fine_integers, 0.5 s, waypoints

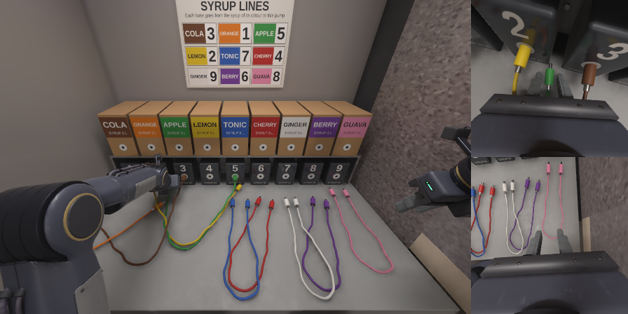R 341 -387 218, 42 0 -91, 0 -100 0, 30. L 637 275 16, 63 12 -77, 18 -98 0, 30. Base. Head 0 31. Camera 62 0 514, 86 0 -52, 0 -100 0
34069,-38677,21811,30653,-27,6774,3039,63664,27545,1608,-28855,-2713,-10489,3030,0,0,0,8,5416

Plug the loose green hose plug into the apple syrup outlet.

34100,-38687,21797,30650,-26,6770,3039,63661,27545,1595,-28854,-2707,-10495,30,21,-2,-3,-4,5437
